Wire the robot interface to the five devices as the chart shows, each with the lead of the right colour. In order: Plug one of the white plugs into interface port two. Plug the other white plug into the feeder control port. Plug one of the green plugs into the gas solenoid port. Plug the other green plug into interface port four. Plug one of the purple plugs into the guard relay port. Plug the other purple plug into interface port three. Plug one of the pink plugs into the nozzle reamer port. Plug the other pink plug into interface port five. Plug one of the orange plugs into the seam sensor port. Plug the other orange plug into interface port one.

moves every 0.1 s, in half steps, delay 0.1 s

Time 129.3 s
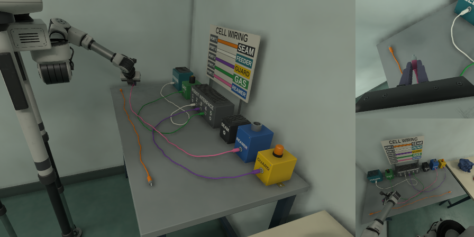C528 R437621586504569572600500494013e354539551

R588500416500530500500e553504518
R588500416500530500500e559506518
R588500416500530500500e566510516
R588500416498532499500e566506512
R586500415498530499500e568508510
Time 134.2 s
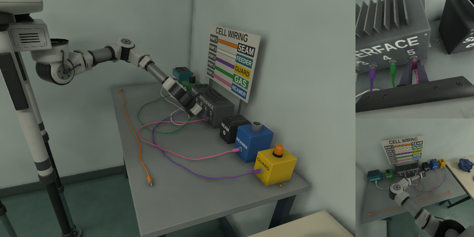C528 R540636505568570523532500405013e433560541

R497498501500500500500
Re503492497
hold
R501502498
hold
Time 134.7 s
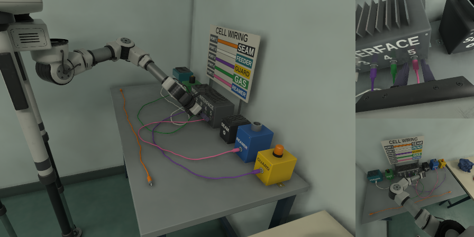C528 R540636505568570523533500405031e433559541

hold
hold
R492482497
R481464494
R460448487
R443448474500504500500e465454516
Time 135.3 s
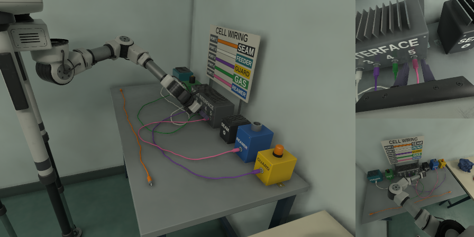C528 R536630504568570523532500405031e430555542

R432458452500516500500e461454516
R429472434500528500500e464464513
R436488421500536500500e468480514
R447498421500540500500e475488513
R453502421500542500500e482494509
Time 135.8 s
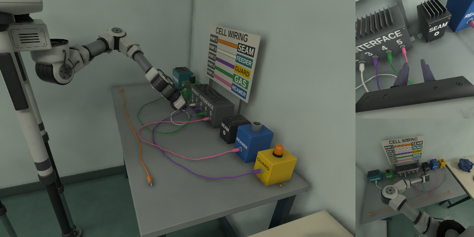C528 R520624488572570507510500400031e422547546

R453504421500540500500e487494506
R453504421498540499500e491492503
R453504421498540499500e493490502
R452502423500542500500
R452504423499542502500
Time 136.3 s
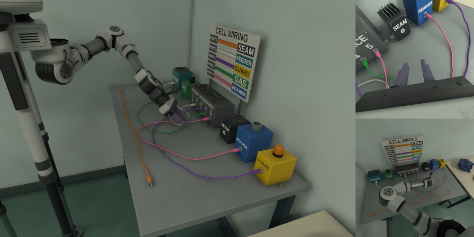C528 R508625468570569482475500403031e420545547

R452504423499540502500
R452502423498540499500e504510499
R453502421498540499500e509508499
R454502423498540499500
R454504423500540500500
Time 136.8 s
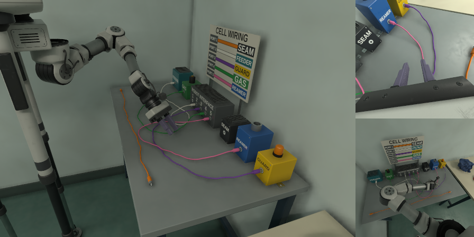C528 R496626449559569459443500418031e422546545

R452506423500542500500e526498486
R452506423500542500500
R450508422499540502503
R450512424499540502500
R448518423498540499500e549486460
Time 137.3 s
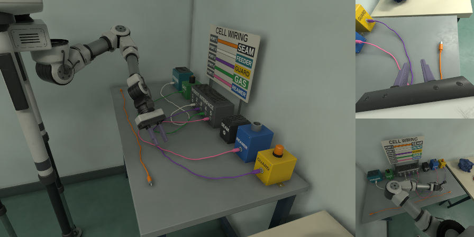C528 R484628430541570441418500443032e431544539

R450520428498538499500e551488456
R452522435500536500500e551490454
R464518450500528500500
R476512464500518500500
R489506484499508502500
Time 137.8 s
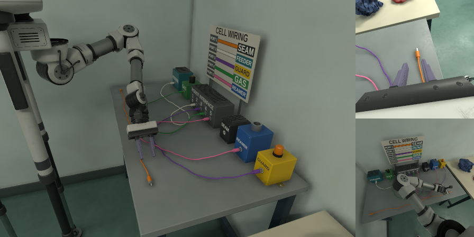C528 R473632415524569432406500466034e442543530

R496502494500504500500
hold
hold
hold
R505510485
R511520468
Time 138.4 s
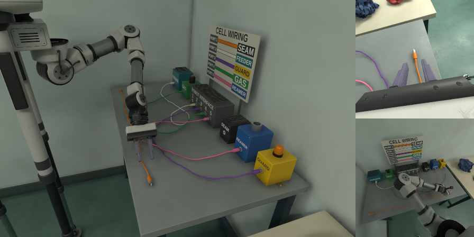C528 R473633414523569432405500468034e443544528

R517532451
R520536446e546550457
R515536456e537542464
R509534473e523540476
R505532491500500500500e510540495
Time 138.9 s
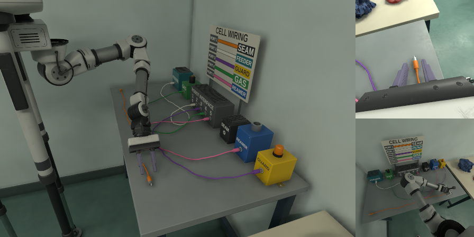C528 R477641403523569432405500468034e452555521

R503530497e504536499
R500518500e501518504
Re499510502
hold
R500500500500500500465
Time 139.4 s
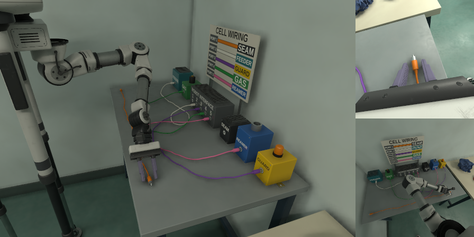C528 R477646402523569432405500468035e453560521

hold
hold
hold
hold
hold
hold
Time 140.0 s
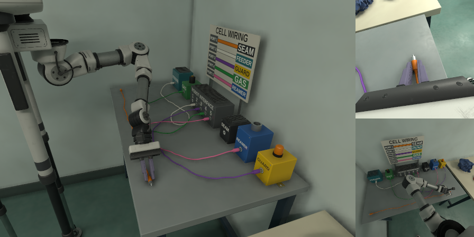C528 R477646402523569432405500468013e453560521

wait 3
R500480500
R502458501500496500500
R502430501502488501500
R505414504502478501500
R514412513500470500500e477464520
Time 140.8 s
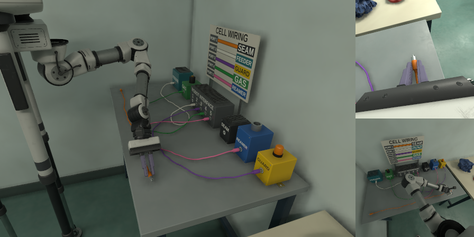C528 R477636402526570433407500463013e451552522

R528424529500464500500
R543448542500462500500
R552470553500460500500
R559488562500460500500e477518530
R562496567500460500500e478518526
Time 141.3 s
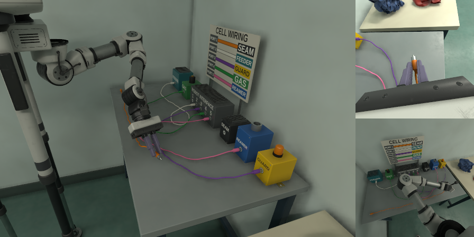C528 R486622412546570445423499436013e444551529

R564500568501460498500e482516521
R561502569501458498500e485518518
R563502570501458498500e489516515
R563502570500460500500e489516513
R561504569500460500500e496516505
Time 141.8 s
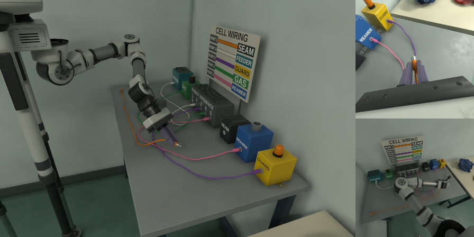C528 R502622429562569464450500413013e441554534

R561506569502460501500e498514506
R561510569502460501500e505514497
R561514569500460500500e505518497
R563514570501460498500e508518496
R561520569500460500500e511522491
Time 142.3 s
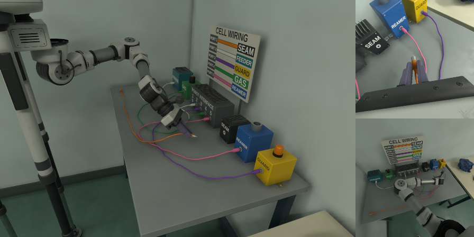C528 R518624446571570487483499402013e441559534

R561522569502460501500e517522487
R560526567502460501500e520524484
R559528558501464498500e522522480
R555528548500468500500e522526478
R553528537500474500500e526526473
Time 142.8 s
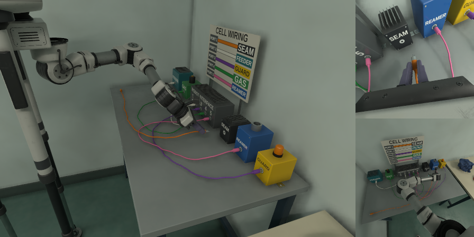C528 R533630462571569511515500401013e446565530

R552530528500476500500
R545530522501480498500
R535524514500486500500
R521514507
R508504503500498500500
